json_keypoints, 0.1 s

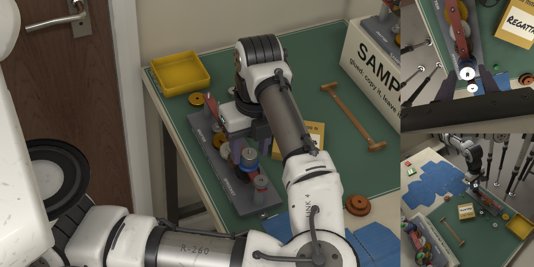R 610 118 101, 0 -1 -100, 100 -2 0, 45. Base. Camera 246 -487 908, 27 62 -74, 92 -39 1
{"arm": {"points": [609.2, 119.0, 221.4, 577.2, 118.3, 101.2, 642.0, 116.9, 101.5]}, "base": [0.0, 0.0, 0.000]}

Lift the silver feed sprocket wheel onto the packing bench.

{"arm": {"points": [610.2, 118.4, 214.4, 578.2, 117.9, 94.3, 643.0, 116.5, 94.5]}}
